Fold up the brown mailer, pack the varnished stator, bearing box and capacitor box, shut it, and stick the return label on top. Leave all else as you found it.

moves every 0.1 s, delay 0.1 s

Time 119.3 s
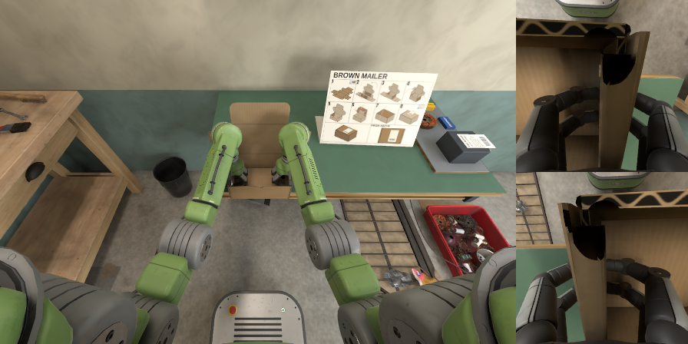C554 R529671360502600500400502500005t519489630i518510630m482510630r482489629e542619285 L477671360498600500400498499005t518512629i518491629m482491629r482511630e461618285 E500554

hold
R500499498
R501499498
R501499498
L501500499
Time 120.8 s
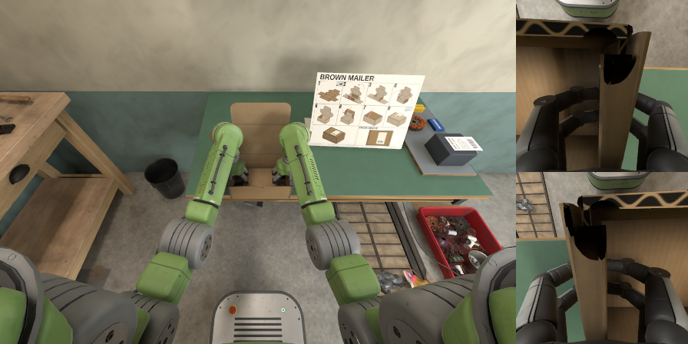C554 R530671360502600500400502500005t519489630i518510630m482510630r482489629e543619285 L477671360498600500400498499005t518512629i518491629m482491629r482511630e462618285 E500554

B514438500
B515434499
B515431499
B515430499
B516430500
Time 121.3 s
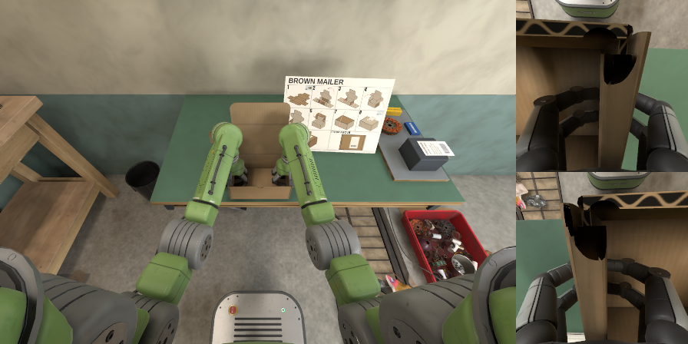C554 R529671360502600500400502500005t519489630i518510630m482510630r482489629e539619284 L477671360498600500400498499005t518512629i518491629m482491629r482511630e458618284 E500554

B516430500
B515433500
B514436499
B513441499
B512446499
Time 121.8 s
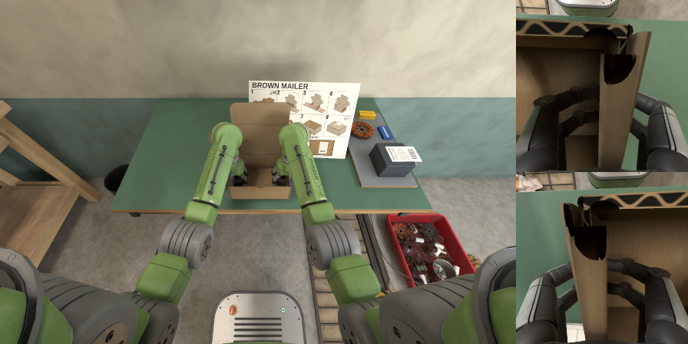C554 R529671360502600500400502500005t519489630i518510630m482510630r482489629e542619284 L476671360498600500400498499005t518512629i518491629m482491629r482511630e460618285 E500554

B511453500
B509461500
Rt500506497i500487492 B507469500
B505478500
B503487500
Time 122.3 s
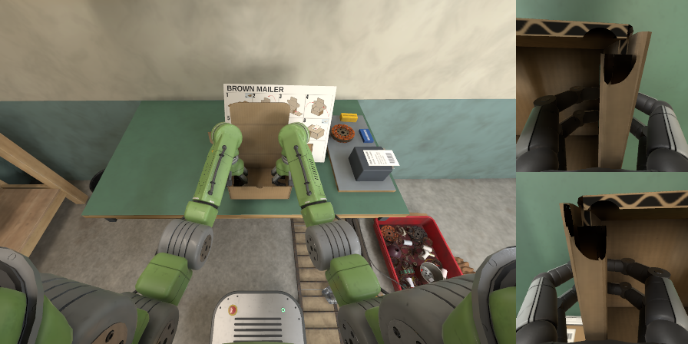C554 R528671359502600500400502500005t519489630i518510630m482510630r482489629e541619284 L476671359498600500400498499005t518512629i518491629m482491629r482511630e460618285 E500554

hold
hold
hold
hold
hold
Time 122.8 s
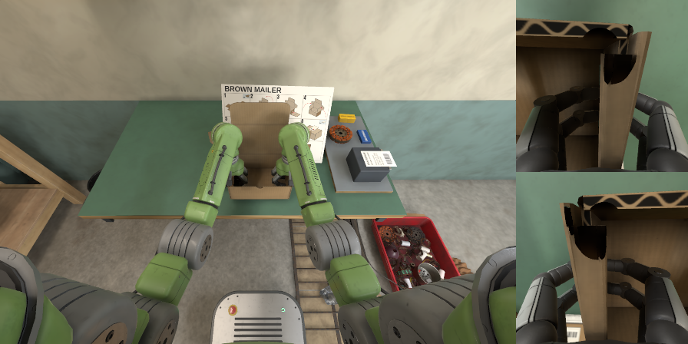C554 R529671360502600500400502500005t519489630i518510630m482510630r482489629e543619285 L477671360498600500400498499005t518512629i518491629m482491629r482511630e462618285 E500554

hold
R499501501 L499500501
R496502503 L496502502
R495503503 L495503502
R497504501 L497504501i500510494r500489494
